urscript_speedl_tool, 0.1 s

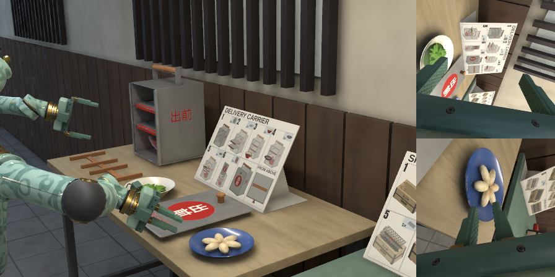R -107 599 1348, 86 50 6, 50 -86 3, 22. L -428 423 1860, 94 30 16, 30 -95 4, 110. Base. Camera 680, -1 26 97, 100 3 0

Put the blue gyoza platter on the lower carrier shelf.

speedl(in_tool([-0.009, -0.063, 0.089, 0.00, 0.00, 0.00]), a=5) # right
rq_move(204) # right
speedl(in_tool([0.000, 0.000, 0.000, 0.00, 0.00, 0.00]), a=5) # left
rq_move(0) # left
set_base([0.000, 0.000, 0.00])
